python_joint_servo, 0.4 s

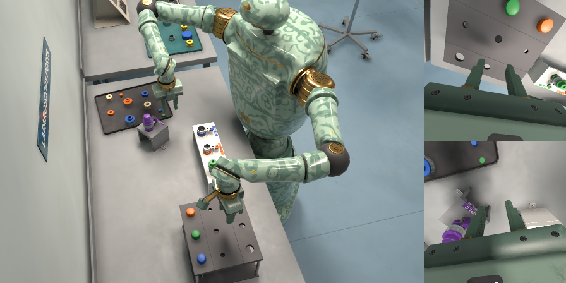R joints 109 52 -111 129 -121 91 -25, 387 -206 130, 0 0 -100, -96 27 0, 37. L joints 110 56 -95 86 134 -116 -124, 538 362 231, 0 0 -100, -23 -97 0, 40. Torso joints 285. Base. Camera 920 810 1254, -38 -52 -76, -80 59 0
right.servo_j([1.903, 0.908, -1.929, 2.251, -2.105, 1.580, -0.435])
right.gripper.move(0.037)
left.servo_j([1.915, 0.971, -1.654, 1.508, 2.336, -2.017, -2.167])
left.gripper.move(0.040)
torso.move(0.285)
base.move(0.000, 0.000, 0.000)

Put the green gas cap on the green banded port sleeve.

right.servo_j([1.824, 1.115, -2.067, 2.217, -2.221, 1.443, -0.734])
left.servo_j([1.914, 0.971, -1.654, 1.506, 2.335, -2.017, -2.170])
